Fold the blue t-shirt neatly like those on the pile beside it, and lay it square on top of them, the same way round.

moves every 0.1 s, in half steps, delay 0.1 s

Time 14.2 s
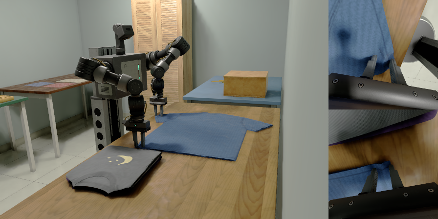C515 R466632568501600499408502539028e411535573 L487632696500600499408500539031e527518714

L502504501502500501490
hold
R498506499500500500497 L500506500500500500505
hold
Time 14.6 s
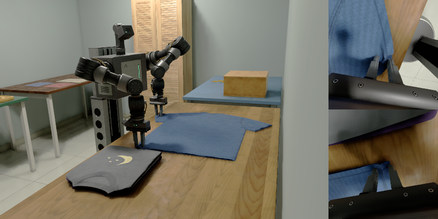C515 R466632568501600499408501539023e411535573 L487632696499600500408499539022e527518715

hold
L503504499
R500506500501500503497 L502504501500500500496
hold
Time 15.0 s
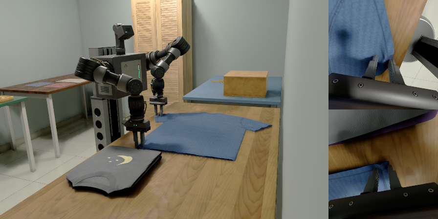C515 R466632568501600499408502539020e411535573 L487632696499600500408499539027e527518715

R498508499500500500500
R498506499 L501506498500500500497
L501504498
hold
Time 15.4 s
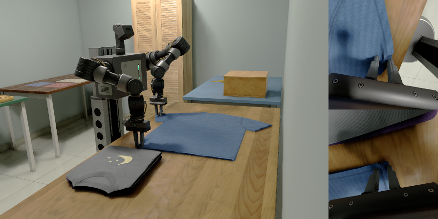C515 R466632568502600499408502539020e411535573 L487632696499600500408500539020e527518715

R498506499501500503496 L500506500500500500497
hold
L500504500
R498508499500500500500
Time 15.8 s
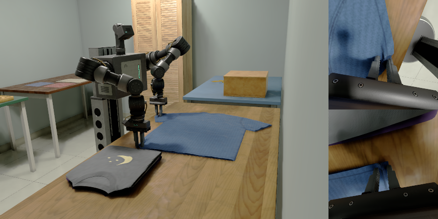C515 R466632568501600499408501539016e411535573 L487632696500600499408500539017e527518715

hold
R498506499
R498506499502500501496 L501504498502500501496
hold
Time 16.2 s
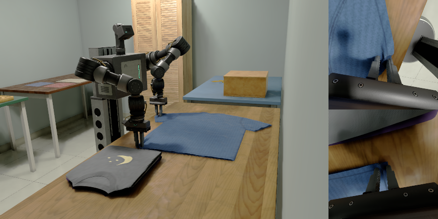C515 R466632568501600499408502539013e411535573 L487632696499600499408500539017e527518715

R498506499500500500497 L500506500
hold
L500504500
hold
R497508501501500503497 L500504500500500500496
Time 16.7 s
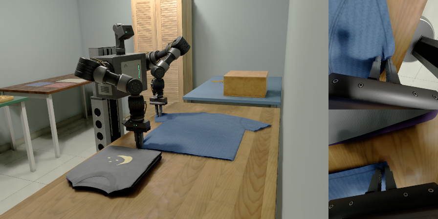C515 R466632568502600499408502539010e411535573 L487632696499600500408499539013e528518715

hold
R498506499500500500503
hold
R498506499500500500497 L500506500501500498497
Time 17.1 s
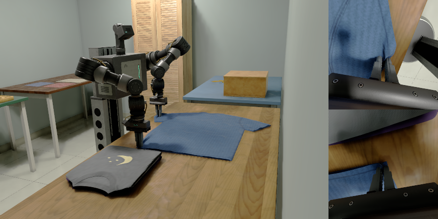C515 R466632568501600499408502539006e411535573 L487632696499600500408499539009e527518715

R498506499501502503497
L500504500500500500503
R498508499
R498508499500500500500 L503504499500500500495
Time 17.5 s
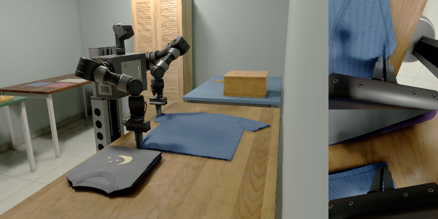C515 R466632568501600499408501540004e411535573 L487632696500600500408500539004e527518714

R498506499
L500506500
hold
L500504500
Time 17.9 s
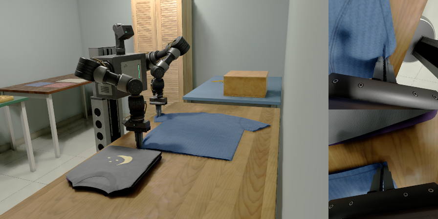C515 R466632568501600499408502539004e411535573 L487632696500600500408500539003e527518714

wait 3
L500500500
R498502499 L501496498
R500498500 L503486499
R500492500 L503474499
R500486500 L503462499
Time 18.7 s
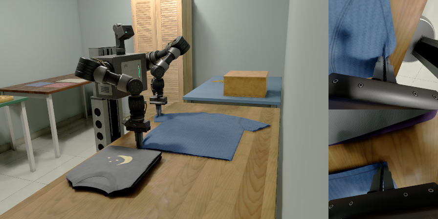C515 R466632568501600499408501539004e411535573 L488630696500600500408500539003e527517715

R501480498 L507454497
R503476499 L512446496
R507472497 L519440493
R509470496 L528434489e500446545
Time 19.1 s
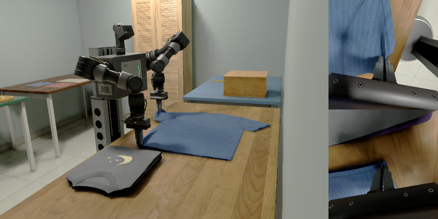C515 R466628568501600499408501540004e410534574 L489621695500600500408500539003e527509720

R512470496 L535432486502500501500e501446548
R515470495 L542434482e502454549
R516472494 L548440481e502462546
R519474493 L554446478
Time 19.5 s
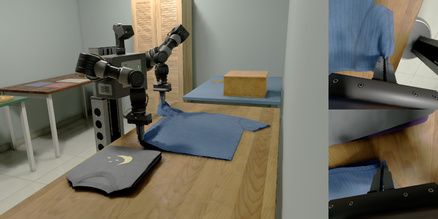C515 R469622567501600499408501539004e412530574 L496607692499600500408499538003e528498730

R521476492 L560448476
R523478491 L565454475
R524482489 L569460473
R525484490499498502500 L571468469
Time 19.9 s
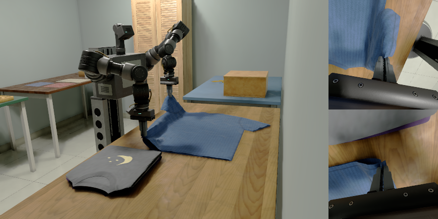C515 R473617565501600500408501540004e415528576 L508596687499600501408499538003e528493738

R525488490 L574476469
R525490490 L576484470
R526494488 L579490469e497504486
R528496489 L579496469
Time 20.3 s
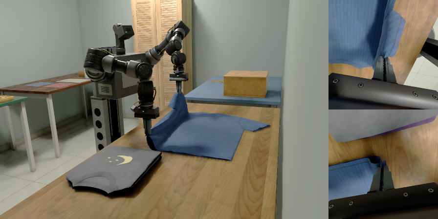C515 R478614563500600499408500539004e421526577 L523591681499600501408499538003e529493739

R526500488 L577502468
R526504488 L577512468
R525508490 L576518470
R525510490 L573526471e518552469
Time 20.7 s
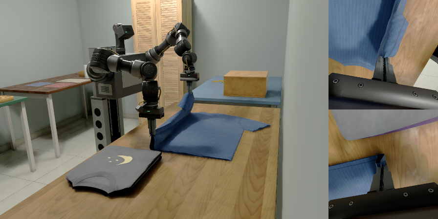C515 R484614560500600499408500539004e428526579 L540591674499600501408499538003e529497733

R523512491502500501500 L568532472e523566467
R523516491 L565542475e518568464
R521518492 L562546477e510568461
R519522493 L557552477e508574460
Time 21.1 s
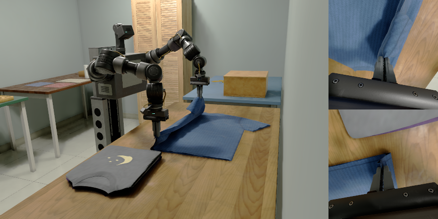C515 R489616558500600500408500539004e435529581 L554597668499600500408499539003e532509726

R516522494 L549556479e504576460
R514526492 L544562483e500578462
R513526494 L537564486e495576464
R511526498 L529564488
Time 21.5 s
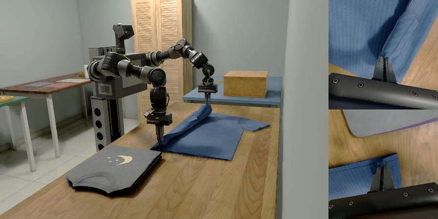C515 R492621556500600500408500539004e440532583 L565609664499600500408499538003e533525717

R508526498 L523562491
R504524498 L513556494
R501522498 L509550496
R503516499 L507540497
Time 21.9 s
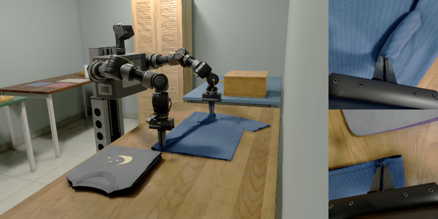C515 R494627556500600500408500539004e443536584 L570622662499600501408499538003e531538712

R502512501 L503530499
R499510502 L502520501
L500512500
R498504499 L500506500
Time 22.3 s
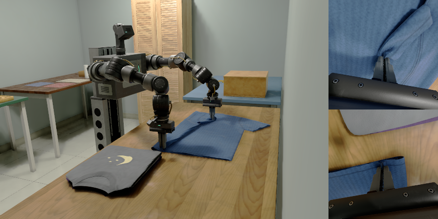C515 R494630556500600500408500539004e443538584 L571629661499600500408499539003e531544710

L500504500
hold
hold
L499488502
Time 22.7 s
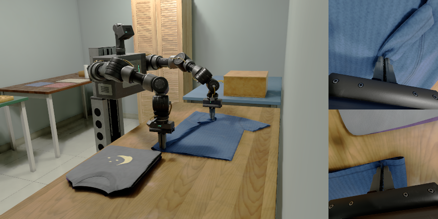C515 R494630556500600500408500539004e443538584 L571630661499600500408499539003e531544710

L495472504
L487450506500502500500
L480430509e510448521
L474422512
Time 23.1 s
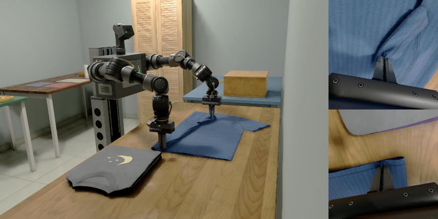C515 R494630556500600500408500539004e443538584 L570625662500600500408500539003e532539712

L467422515500500500500
L459426517
L453430518
L447434521e505434541
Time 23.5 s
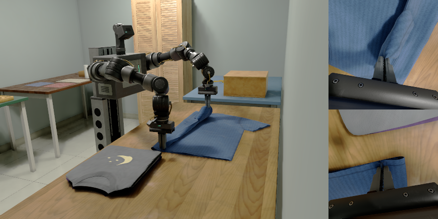C515 R494630556500600500408500539004e443538584 L563609665500600500408500539003e536526720

L443442523e505442541
L438450527e509458541
L439460525
L451472521
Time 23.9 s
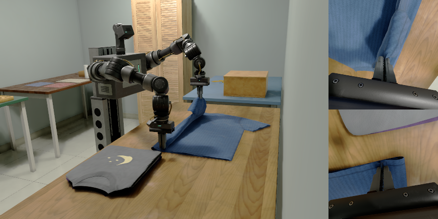C515 R494630556500600500408500539004e443538584 L551596670500600500408500539003e537514729

L468484513
L488496504
L505506496
L520520491
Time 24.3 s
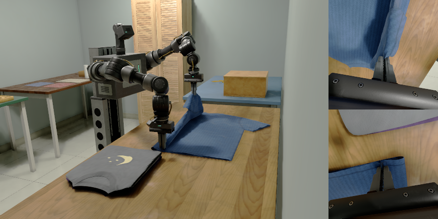C515 R494630556500600500408500539004e443538584 L544592673500600500408500539003e538511733

L531528489
L536536485
L536540485
L534544484
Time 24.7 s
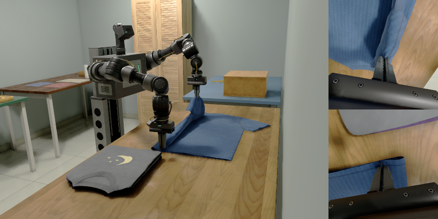C515 R494630556500600500408500539004e443538584 L550597671499600500408499539003e538515730

L532546487
L531548489
L529548488
L524550489
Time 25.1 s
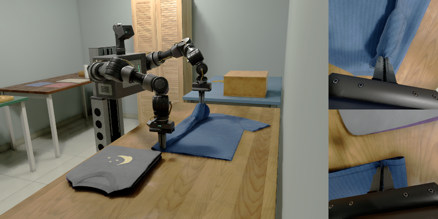C515 R494630556500600500408500539004e443538584 L556607668499600500408499539003e538522725

L520552491
L516554494
L515552495
L512550496
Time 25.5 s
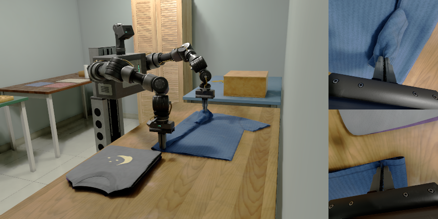C515 R494630556500600500408500539004e443538584 L561618666500600500408499539003e538531721

L508546495
L505536496
L504520498
L500510500
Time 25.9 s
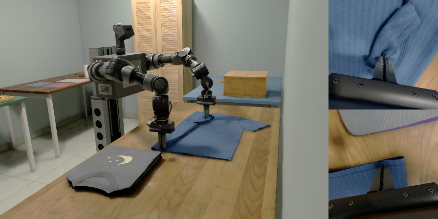C515 R494630556500600500408500539004e443538584 L563627665500600500408500539003e538538719

hold
L500500500
hold
L500498500
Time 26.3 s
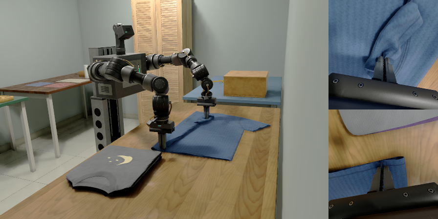C515 R494630556500600500408500539004e443538584 L563628665500600500408500539003e538538719

L497490501
L494480501
L489460502
L482444505
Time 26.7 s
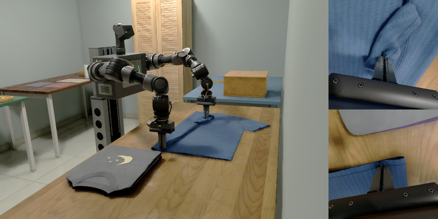C515 R494630556500600500408500539004e443538584 L562626665500600500408500539003e538537719

L477430509
L471422512
L468420513
L464418515e491432525
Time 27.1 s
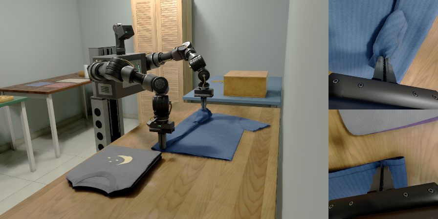C515 R494630556500600500408500539004e443538584 L558613667500600500408500539003e539526724

L460418515e486426526
L456416517e483428527
L452420519e479428529
L448432522e479434529
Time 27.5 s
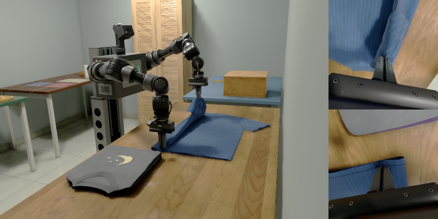C515 R494630556500600500408500539004e443538584 L550595670500600500408500539003e537511730

L442448525
L433462527
L427476529
L427490529
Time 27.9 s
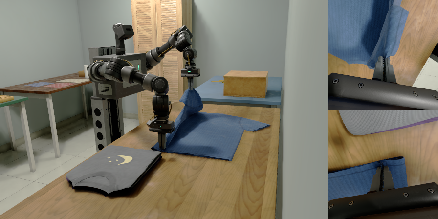C515 R494630556500600500408500539004e443538584 L538583675500600500408500539003e534500737

L439516525
L458540518
L475544510
L488532504
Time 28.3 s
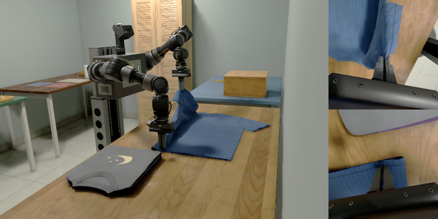C515 R494630556500600500408500539004e443538584 L525586681500600500408500539003e536500740

L498518499
L508506495
L520504491
L531506489
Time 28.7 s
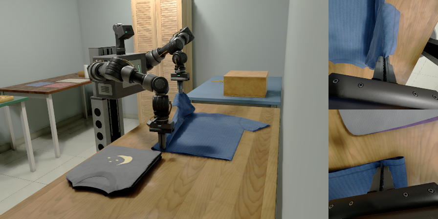C515 R494630556500600500408500539004e443538584 L524590681500600500408500539003e537503739

L541510483
L548512481
L551516480
L551520480
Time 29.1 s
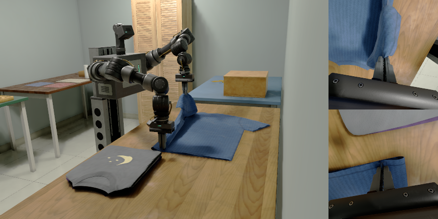C515 R494630556500600500408500539004e443538584 L532592678499600500408499539003e538505737

L548526481
L545532481
L542538482
L541542481
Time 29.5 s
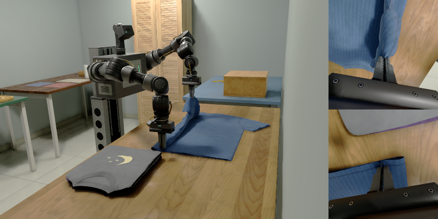C515 R494630556500600500408500539004e443538584 L542597674499600500408499539003e538510733

L540544482
L538546484
L541546483
L541544483
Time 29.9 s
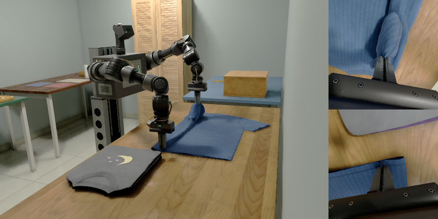C515 R494630556500600500408500539004e443538584 L550607670499600500408499539003e539518728

L540542482
L540542482
L541542483
L541542483
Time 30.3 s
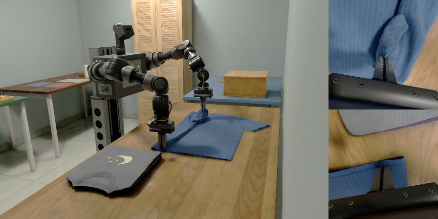C515 R494630556500600500408500539004e443538584 L559616666499600500408499539003e538526722

L540542482
L536540485e482560465
L529534488e480556468
L524528489e480546471
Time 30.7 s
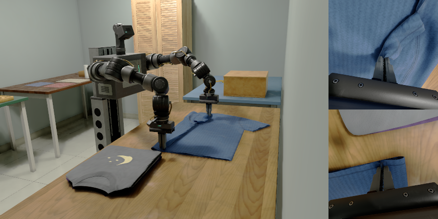C515 R494630556500600500408500539004e443538584 L567625663499600500408499539003e534537715

L519516493e484528480
L510512495e490522486
hold
hold
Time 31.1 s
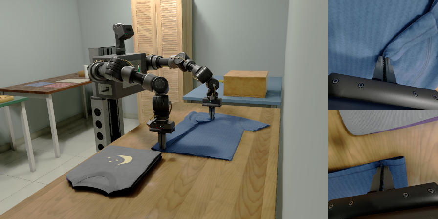C515 R494630556500600500408500539004e443538584 L571629661500600500408500539003e531545710

hold
hold
R500502500500500500518 L502500501500500500519
hold
hold
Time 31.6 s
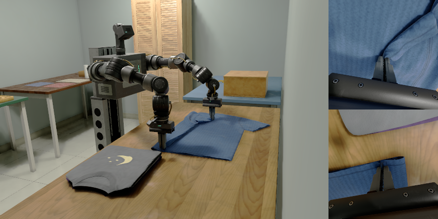C515 R494630556500600500408500539006e443538584 L571629661500600500408500539003e531545710

hold
hold
hold
hold
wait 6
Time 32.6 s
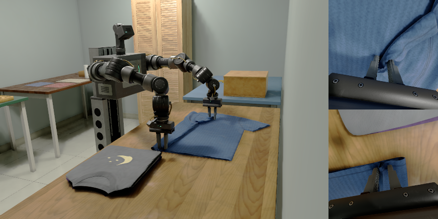C515 R494630556500600500408500539022e443539584 L571629661500600500408500539022e531545710

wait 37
R501500498
R508498495 L506496499
R520496491 L512490496
R529490488 L515482495501498498500
R534484488 L512474496
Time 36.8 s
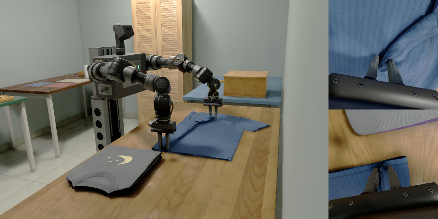C515 R497630554500600500408500539022e446539585 L573628661500600500408500539022e530546709

R525476494 L507466497
R515470502 L501462498
R507460507 L497462501
R506454509 L496460502
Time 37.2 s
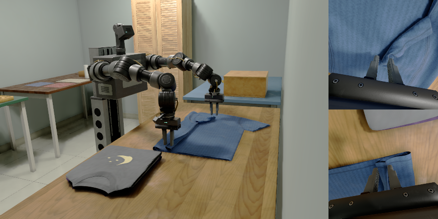C515 R502624553500600500408500539022e453539590 L574621660500600500408500538022e528543708

R508446510 L496458502
R508444510 L496458502
R506452509 L495466504
R503464507 L496476502
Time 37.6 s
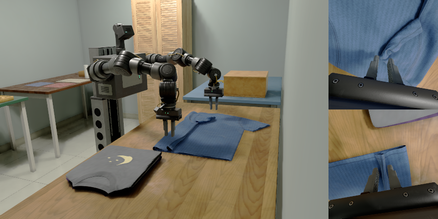C515 R503613555500600500408500539022e453532591 L573612661501600500408500538022e528536709

R501482506 L497488501
L500496500
hold
R500500500
